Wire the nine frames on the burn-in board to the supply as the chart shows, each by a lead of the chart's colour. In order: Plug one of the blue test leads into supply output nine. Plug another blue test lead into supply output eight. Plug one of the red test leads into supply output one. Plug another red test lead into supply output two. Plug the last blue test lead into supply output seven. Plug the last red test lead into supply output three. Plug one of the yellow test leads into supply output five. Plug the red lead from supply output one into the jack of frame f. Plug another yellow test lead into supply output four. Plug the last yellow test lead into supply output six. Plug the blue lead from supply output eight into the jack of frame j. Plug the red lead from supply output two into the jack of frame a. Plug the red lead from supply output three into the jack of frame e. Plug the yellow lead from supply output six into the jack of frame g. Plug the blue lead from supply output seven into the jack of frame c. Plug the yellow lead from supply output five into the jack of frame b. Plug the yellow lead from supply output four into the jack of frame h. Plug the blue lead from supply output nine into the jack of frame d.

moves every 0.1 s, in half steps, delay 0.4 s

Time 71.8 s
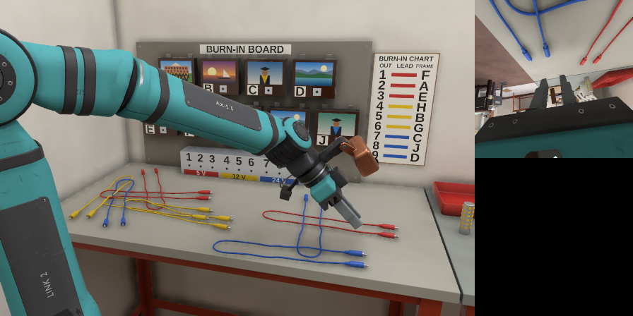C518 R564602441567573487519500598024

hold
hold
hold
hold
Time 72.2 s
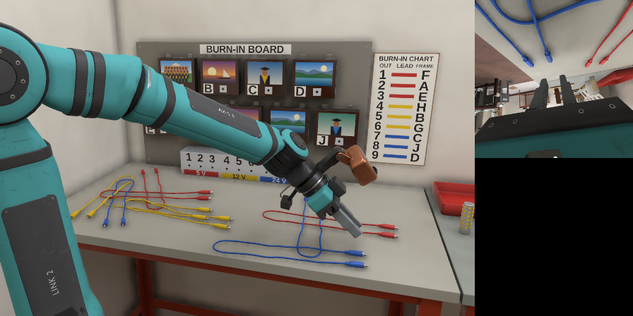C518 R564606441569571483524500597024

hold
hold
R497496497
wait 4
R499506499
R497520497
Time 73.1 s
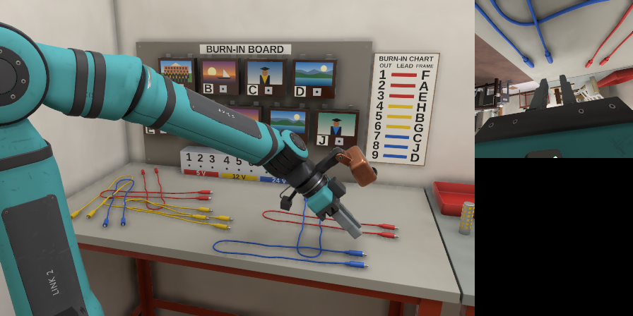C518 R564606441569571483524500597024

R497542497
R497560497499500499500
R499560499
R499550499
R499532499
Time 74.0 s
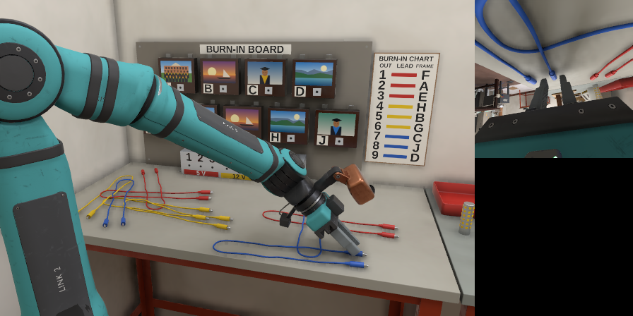C518 R564617440569570483524500597024

R499498499500500500476
hold
hold
hold
hold
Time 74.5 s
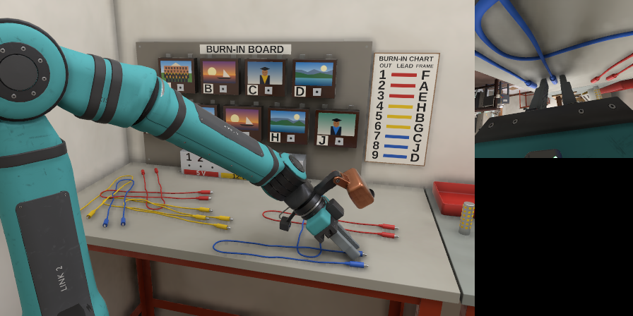C518 R563619440569570483524500597024

hold
R496484501
R494466508500498500500
R488436528500490500500
R482412551500480500500
R475402578501462501500
R469404597500448503500
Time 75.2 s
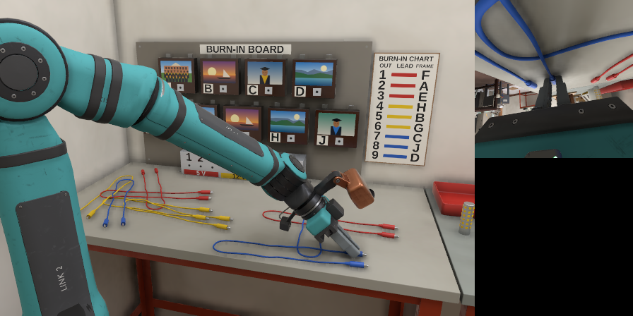C518 R563619440569570483524500597010

R465414613501438504500
R463426623500434506500
R463438631500432506500
R466450637501432504500
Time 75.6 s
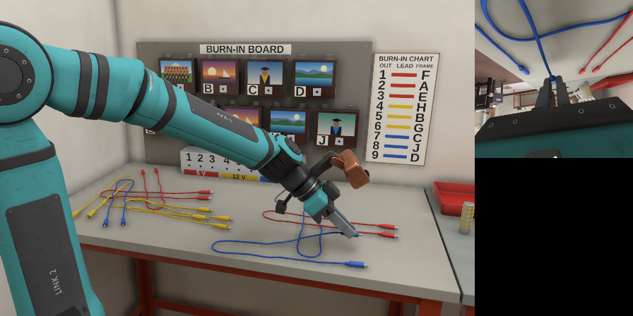C518 R561608447570570489516501599010

R465462641501430504500
R465474644501430501500
R465484647503430500500
R463494645504432499500
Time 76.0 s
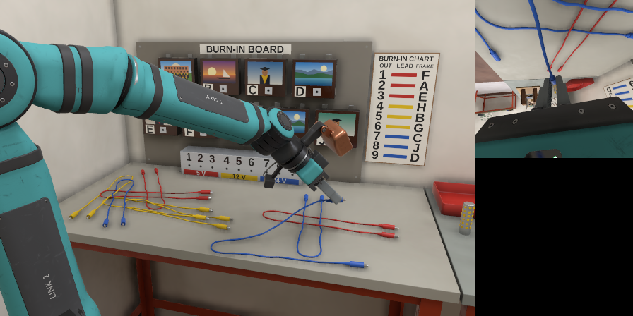C518 R556596465568573511482501598010

R462502641506432497500
R458508637507434496500
R455514631507436496500
R453520627507438496500
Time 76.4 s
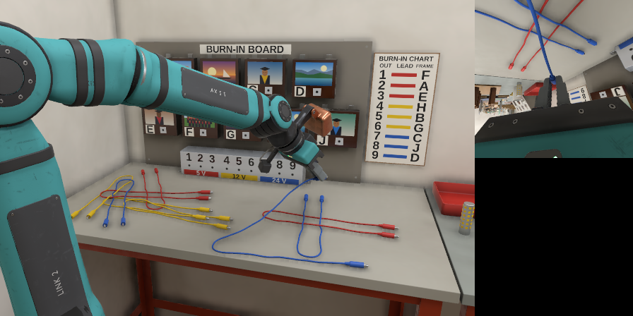C518 R551591487558574535447501585010

R456532624506440497500
R462542618506444500500
R475548603504458501500
R485548582503472500500
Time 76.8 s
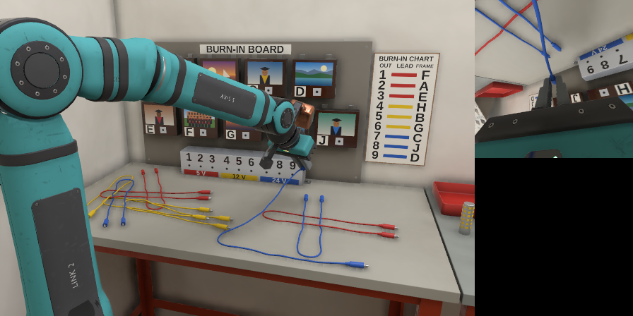C518 R545592509543572555421501561010

R495540558
R500528537
R503516520
hold
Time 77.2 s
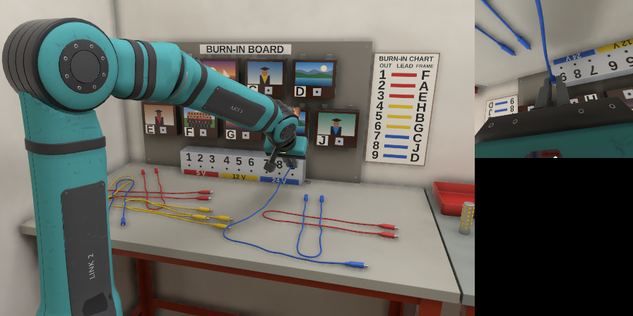C518 R539598528526570566406501535010

R500504503
hold
hold
hold
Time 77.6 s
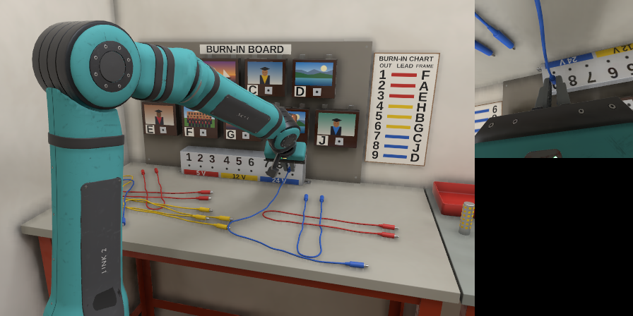C518 R539603536522570568404501529010

hold
R500504500
R500512503
R501524504500500503500
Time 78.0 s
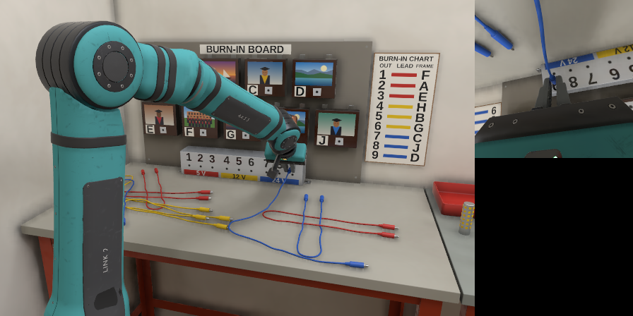C518 R539604536522570568404501529010

R503532509
R504532510
R504528513
R503518514
R503508514
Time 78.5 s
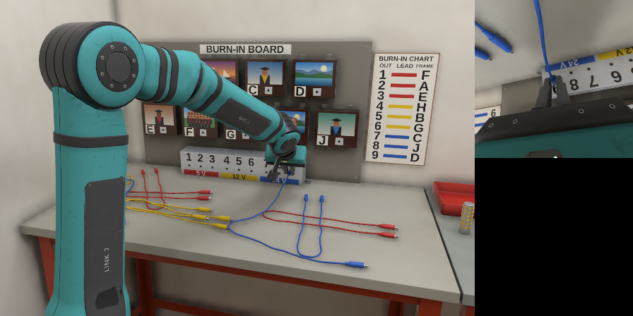C518 R539606537521570568404500529010

R503502514
R504500516
R504498516
R504498518
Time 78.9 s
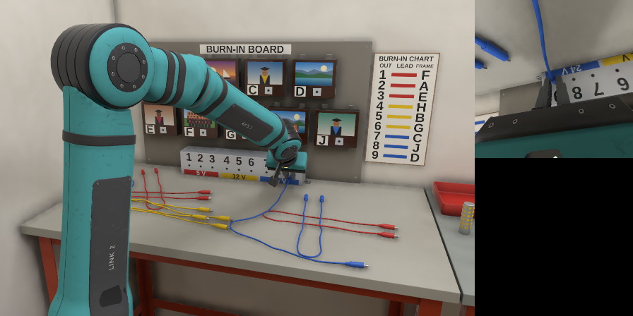C518 R540611539521570568404500529010

R504496518
R504496521
R504496521
R504496521
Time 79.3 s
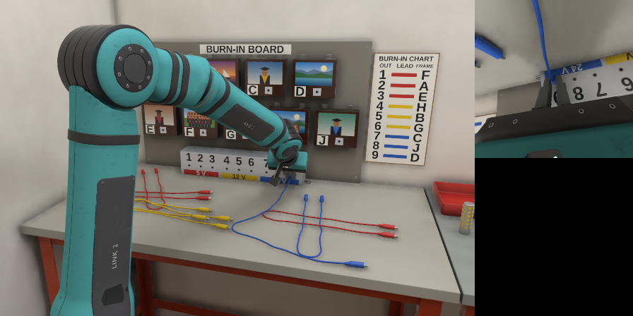C518 R541611541521570568404500529010

hold
hold
hold
R500498503
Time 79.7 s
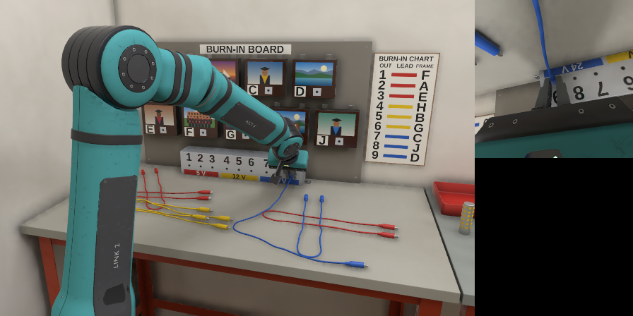C518 R541611543520571567404499529010

R497498497
R497498494
hold
hold
hold
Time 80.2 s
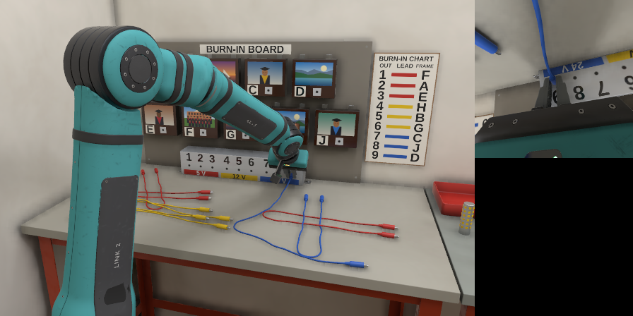C518 R541611543520571567404500529010

R497496497500500500513
hold
hold
hold
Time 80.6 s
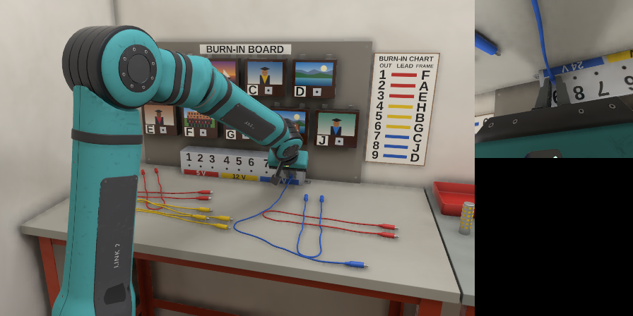C518 R541611543521570568404500530010

R497492494
R497482489
R497466475
R500446455
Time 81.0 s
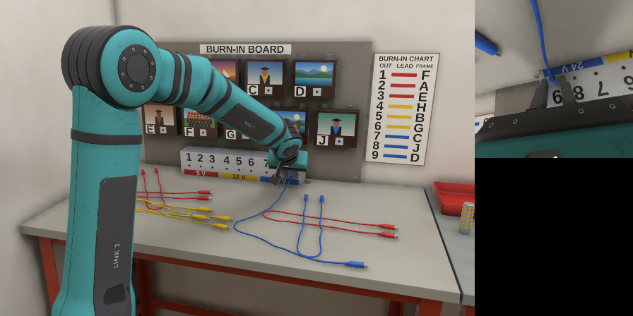C518 R541611543521570568404500530023

R508436434500498500500
R519434417500494500500
R532450407500490500500
R538476404499488501500
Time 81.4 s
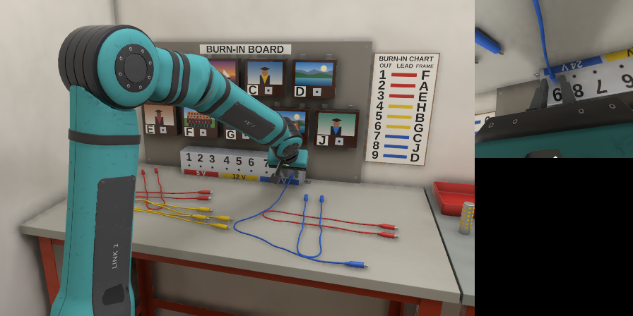C518 R541610542521570568404500530023

R536506417497486500500
R526530438497488500500
R515538461
R506534480500494500500
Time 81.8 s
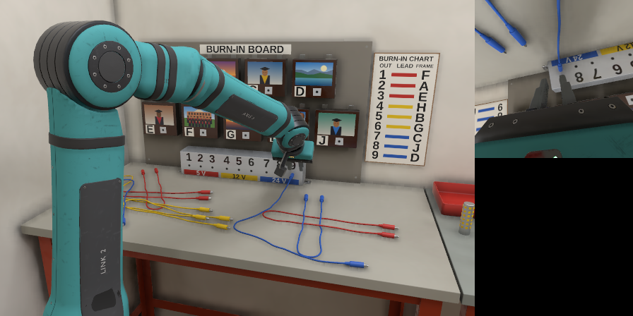C518 R544600530519570569404500527023

R502524490
R499514496
hold
R499502499
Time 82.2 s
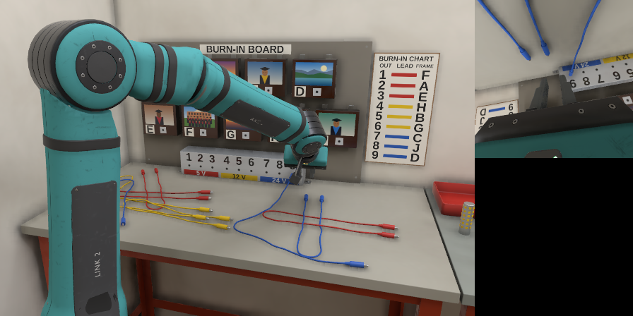C518 R548603519514571569402500521023

hold
hold
hold
hold
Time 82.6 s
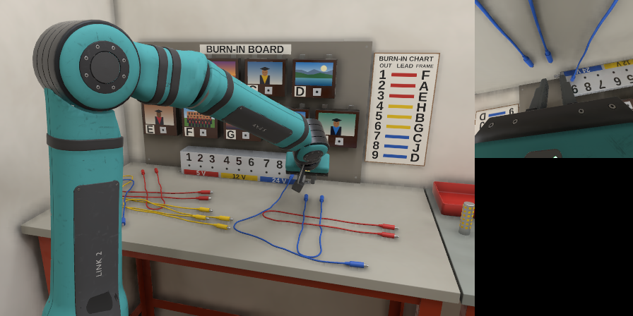C518 R549606518513570570402499519023

R499506499
R499520499499502499500
R499542499
R499558499
R499558499
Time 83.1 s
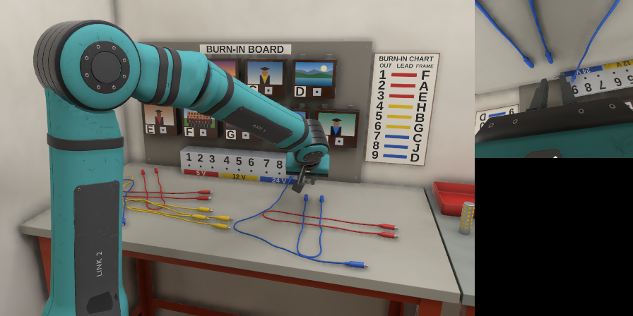C518 R549607518513571570402499519023

R499548499
R499530499
hold
R497508500
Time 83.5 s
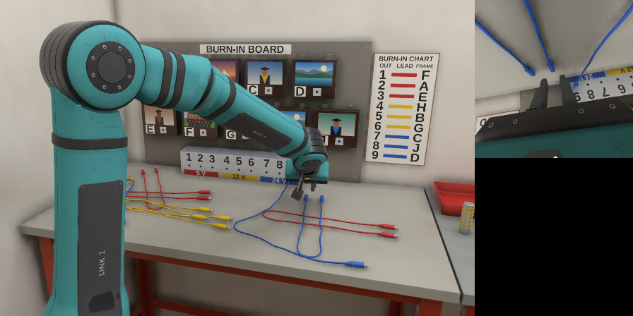C518 R549613518514571569402500520023

hold
hold
R499498499500500500476
hold
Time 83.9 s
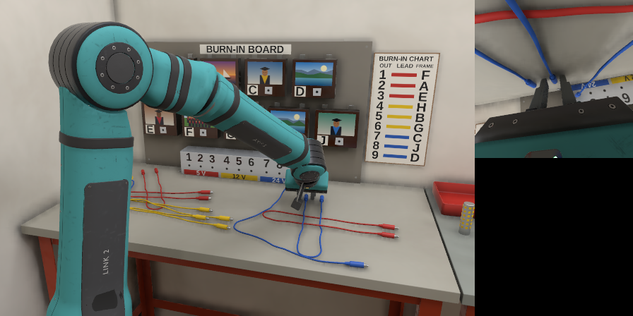C518 R549619518514571569402500520023

hold
hold
hold
hold
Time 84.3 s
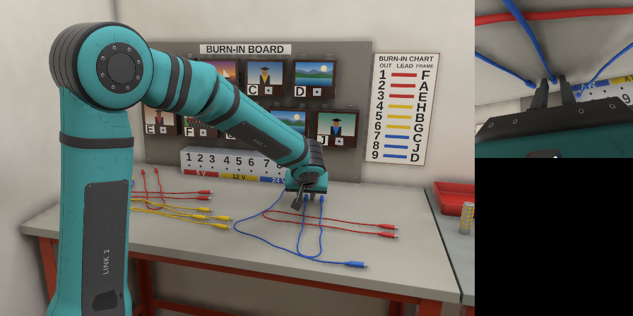C518 R549619518514571569402500520012

R494484500
R491468503500502500500
R477438511501506499500
R460418519501510499500
R436410535501514499500
R419416549501516499500
R412436567
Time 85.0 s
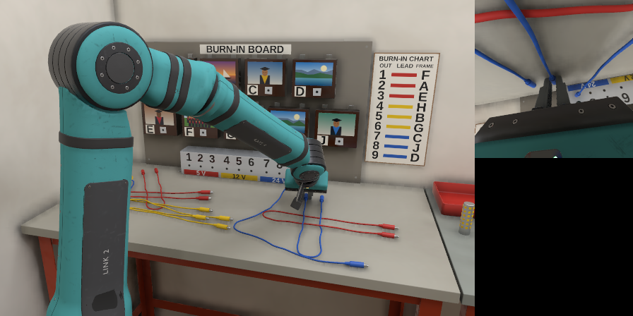C518 R549618518514571569402500520010

R416458577
R434484579
R457502570
R478512552
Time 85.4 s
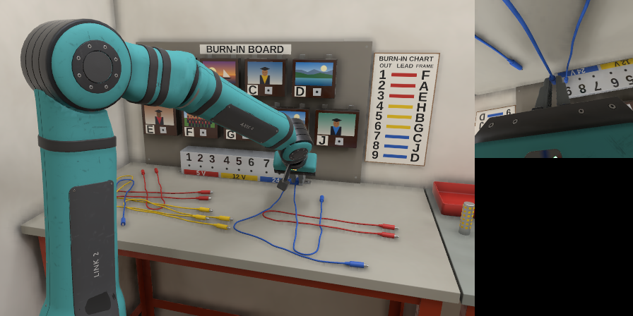C518 R541605523519571568404500527010

R490516535
R498512518
hold
hold
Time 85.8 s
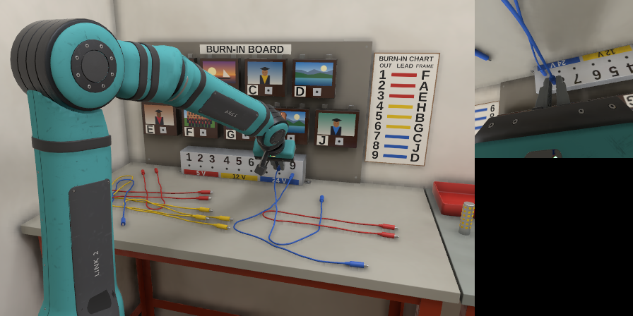C518 R530601535522570568404501530010

R499498501
hold
hold
R499498499
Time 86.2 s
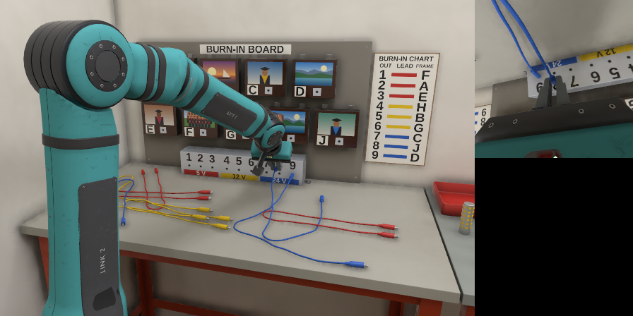C518 R529604539521570568404500529010

hold
R499502499
R500508500
R500520503
R501530507499502501500
R503536509
R503532511
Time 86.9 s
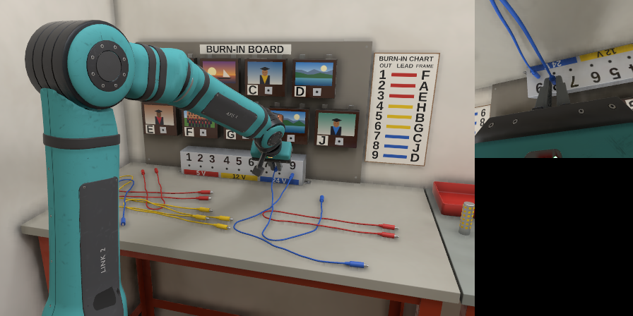C518 R529604540521570568404500529010

R504524513
R504514513
R504506513
R503500514
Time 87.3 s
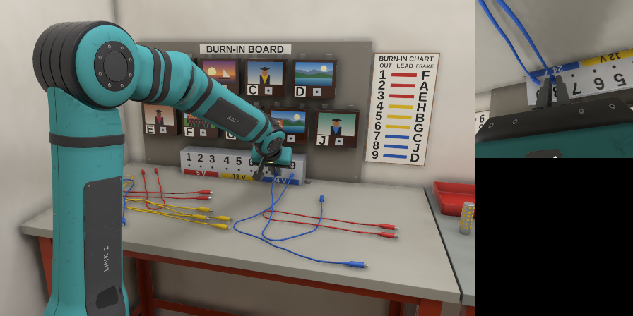C518 R530609541521571567405500530010

R503498514
R504496516
R505496517
R505496520
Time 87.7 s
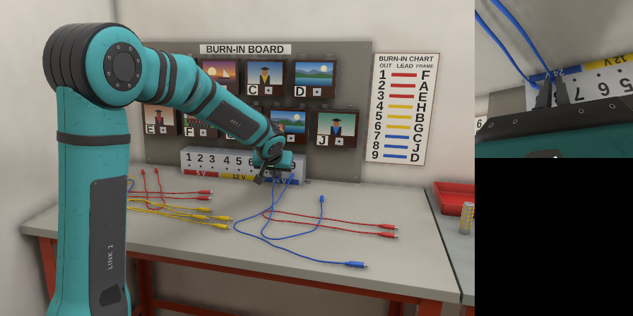C518 R530612543521571567405500530010

R507496521
R505496520
hold
hold
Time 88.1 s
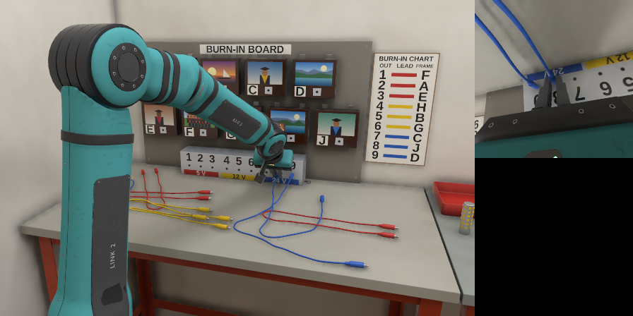C518 R531612545521571567405500530010

hold
R500498503
R499498496
R497498494
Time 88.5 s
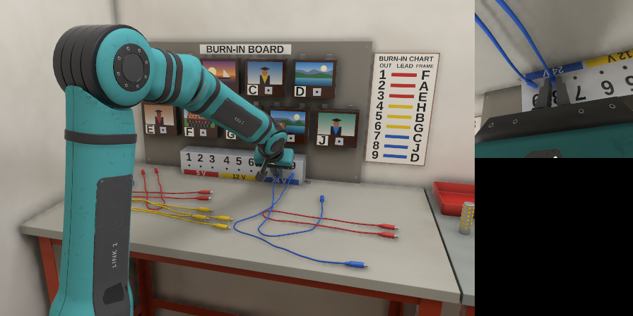C518 R532611547521572566405500530010

hold
hold
hold
R497496494500500500514
hold
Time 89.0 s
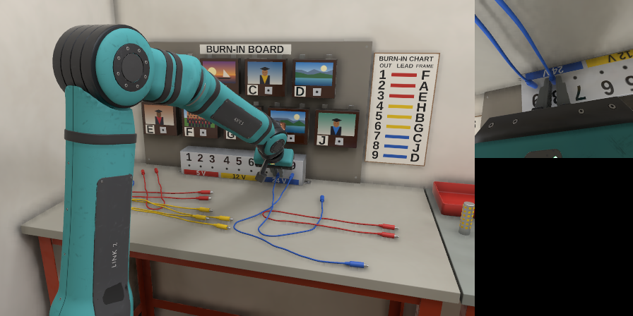C518 R532611547521571567405500530010

R499496496
hold
R497492497
R493480490
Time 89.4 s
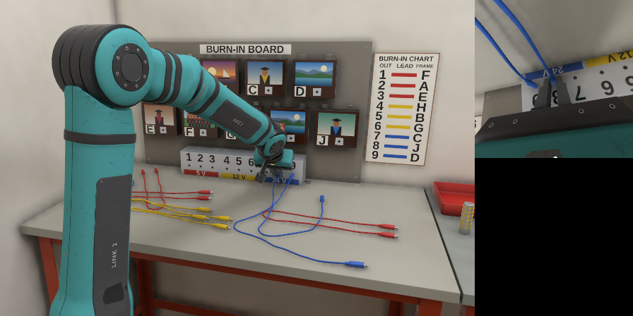C518 R531612547521571567405500530022

R482462481500504500500
R469444474500512500500
R459438473497520500500
R459442476496528501500
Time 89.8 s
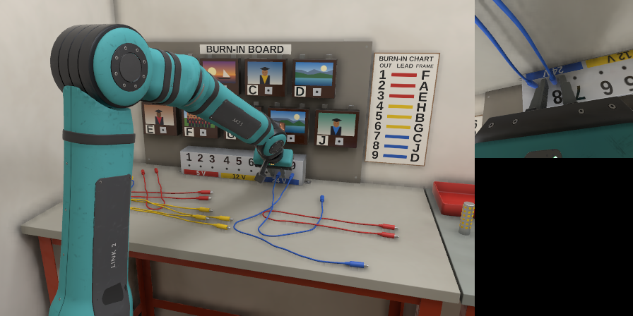C518 R531611546521571567405500530024

R458450480494532503500
R459454481493534504500
R452454483491540506500
R445452478487546507500
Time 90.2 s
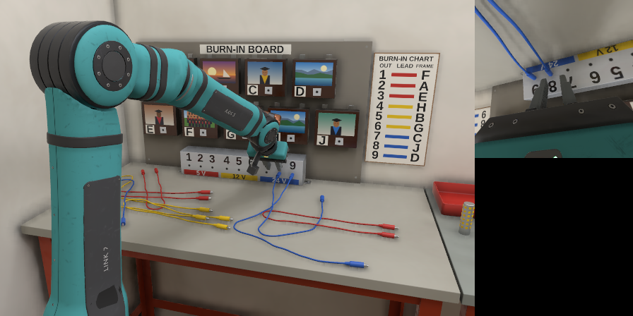C518 R527604543526571565407500536024

R434452478487552510500
R422452475487558510500
R411458472491562508500
R403470472496564504500
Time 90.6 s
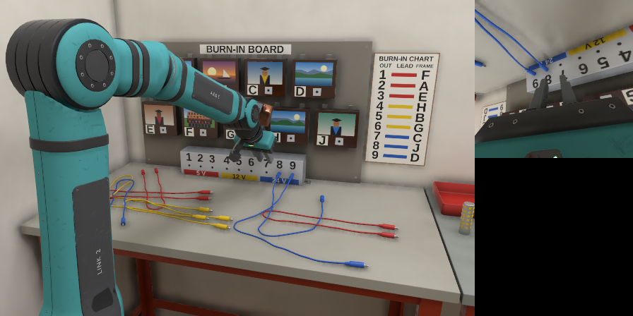C518 R520597540535575557415500553024

R397484475500566497500
R394498478503566492500
R396512479506564486500
R397522481506564483500
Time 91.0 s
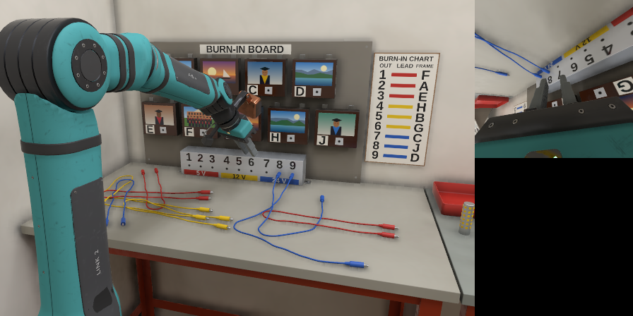C518 R508590536546580539435500576024

R404536482506562483500
R412550485503562483500
R428562487502554487500
R446570491500542492500
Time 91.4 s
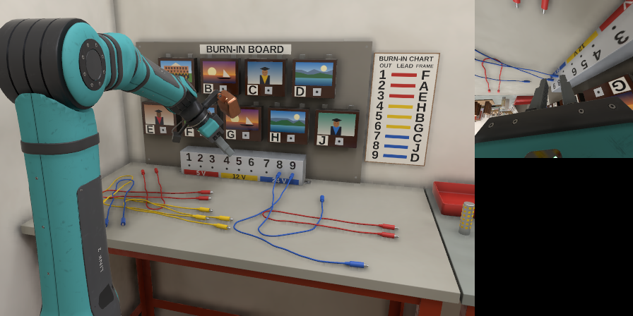C518 R491590533560577522466500594024

R466564491500528497500
R482552493
R493536496
R497520497
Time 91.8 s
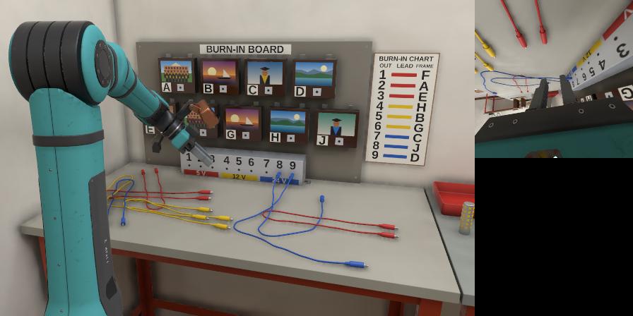C518 R478597531570571502497500600024

hold
hold
hold
hold
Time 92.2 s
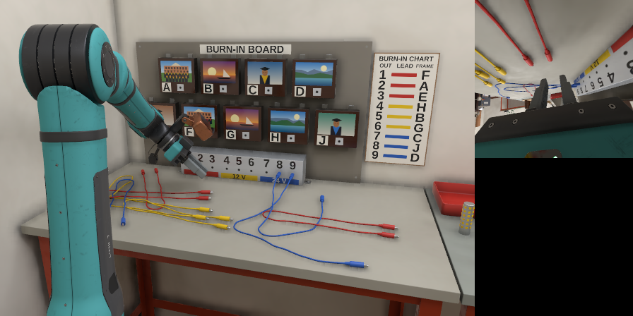C518 R475606530571570496506500600024

hold
hold
R503498497
hold
hold
R503498497
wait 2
R500508497
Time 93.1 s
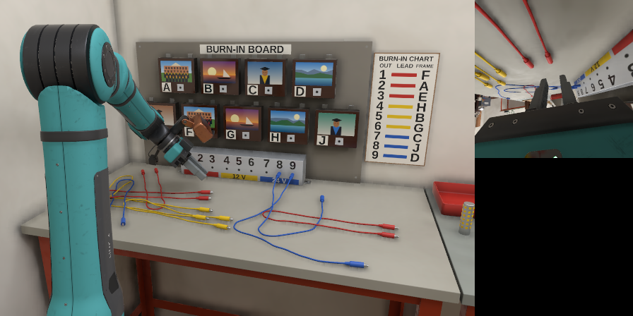C518 R475607530571571496506500600024

R500520497
R501542496
R501558496
R501560496
R501550496
R500530497
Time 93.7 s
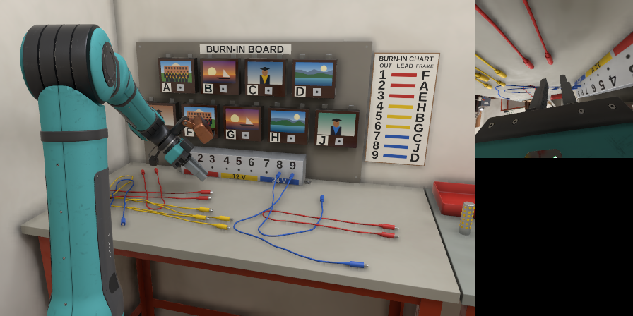C518 R475608530571571496506500600024

R500516497
R500506497
hold
hold
